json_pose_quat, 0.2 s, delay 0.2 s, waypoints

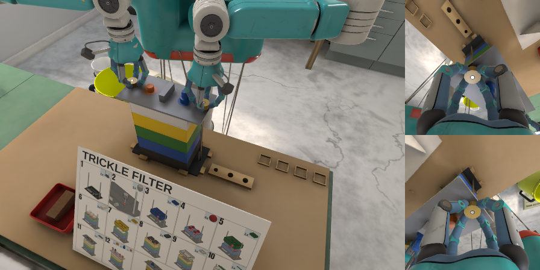R 322 -192 287, 1 1 -100, -98 21 -1, 23, tips 0 -19 123, 19 0 122, 0 18 123, -18 0 123. L 398 5 287, 1 -1 -100, 96 -27 1, 23, tips 0 19 122, 19 0 122, 0 -18 122, -18 0 122. Base. Camera 860 -15 702, -65 3 -76, -1 100 5
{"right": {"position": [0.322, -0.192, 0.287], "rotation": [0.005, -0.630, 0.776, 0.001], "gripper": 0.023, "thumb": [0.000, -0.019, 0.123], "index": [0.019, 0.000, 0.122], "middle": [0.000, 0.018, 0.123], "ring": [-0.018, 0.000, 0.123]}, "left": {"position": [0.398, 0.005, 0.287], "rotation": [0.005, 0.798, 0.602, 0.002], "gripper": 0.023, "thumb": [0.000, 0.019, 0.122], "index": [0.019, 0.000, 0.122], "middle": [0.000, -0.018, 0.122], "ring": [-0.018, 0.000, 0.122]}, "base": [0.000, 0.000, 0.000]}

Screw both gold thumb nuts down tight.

{"right": {"position": [0.321, -0.193, 0.287], "rotation": [0.002, -0.230, 0.973, 0.002], "gripper": 0.009, "thumb": [0.000, -0.013, 0.120], "index": [0.011, 0.000, 0.119], "middle": [0.000, 0.008, 0.119], "ring": [-0.010, 0.000, 0.119]}, "left": {"position": [0.398, 0.004, 0.287], "rotation": [0.004, 0.979, 0.203, 0.002], "gripper": 0.010, "thumb": [0.000, 0.012, 0.119], "index": [0.007, 0.000, 0.117], "middle": [0.000, -0.006, 0.117], "ring": [-0.005, 0.000, 0.117]}, "base": [0.000, 0.000, -0.001]}
